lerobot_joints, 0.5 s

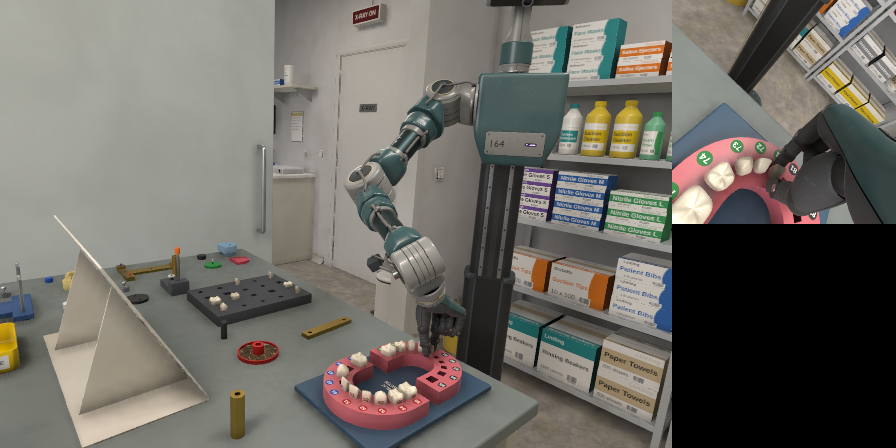R joints 47 23 -65 63 83 -98 -125, 463 -94 56, 1 1 -100, -94 35 -1, 4, tips 15 33 125, 16 57 126, 7 45 63, -10 43 56, -22 41 51. Torso joints 906. Base. Camera 1257 -6 459, -92 -34 -21, -36 93 4
{"j1.pos": 47.3, "j2.pos": 23.3, "j3.pos": -65.3, "j4.pos": 63.3, "j5.pos": 83.2, "j6.pos": -97.9, "j7.pos": -125.4, "grip.pos": 4, "thumb_x.pos": 15.3, "thumb_y.pos": 32.5, "thumb_z.pos": 124.6, "index_x.pos": 15.9, "index_y.pos": 57.5, "index_z.pos": 126.1, "middle_x.pos": 6.7, "middle_y.pos": 45.0, "middle_z.pos": 62.7, "ring_x.pos": -10.0, "ring_y.pos": 43.1, "ring_z.pos": 55.7, "little_x.pos": -21.8, "little_y.pos": 41.4, "little_z.pos": 50.7, "t1.pos": 906.3, "forward.pos": 0.0, "left.pos": 0.0, "turn_left.pos": 0.0}

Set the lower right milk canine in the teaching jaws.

{"j1.pos": 47.7, "j2.pos": 24.4, "j3.pos": -64.5, "j4.pos": 66.1, "j5.pos": 84.0, "j6.pos": -99.0, "j7.pos": -123.2, "grip.pos": 17, "thumb_x.pos": 15.2, "thumb_y.pos": 23.8, "thumb_z.pos": 124.6, "index_x.pos": 14.6, "index_y.pos": 68.6, "index_z.pos": 126.0, "middle_x.pos": 6.7, "middle_y.pos": 43.1, "middle_z.pos": 66.8, "ring_x.pos": -10.0, "ring_y.pos": 41.6, "ring_z.pos": 59.7, "little_x.pos": -21.8, "little_y.pos": 40.9, "little_z.pos": 53.2, "t1.pos": 906.4, "forward.pos": 0.0, "left.pos": 0.1, "turn_left.pos": 0.0}
